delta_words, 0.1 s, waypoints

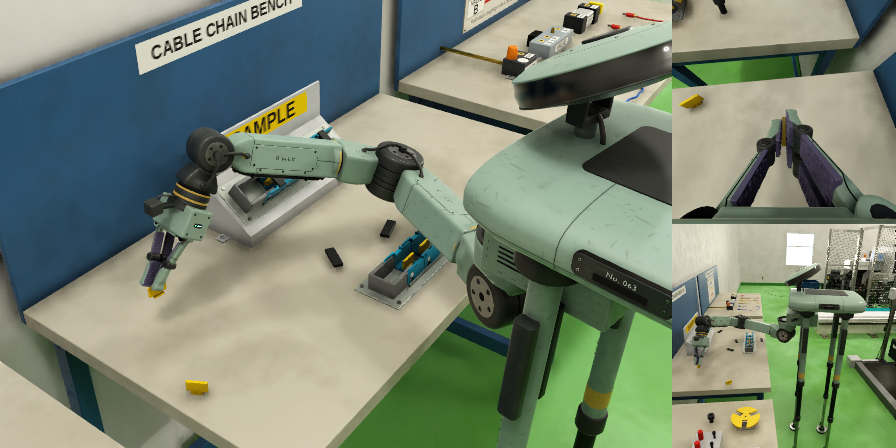R -313 833 1066, -40 82 -42, -73 -1 68, 4. Base. Camera 930, 0 56 83, 100 0 0

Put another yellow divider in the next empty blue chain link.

R right 34 down 2 away 18 tipaway 0 close 4 B500500500
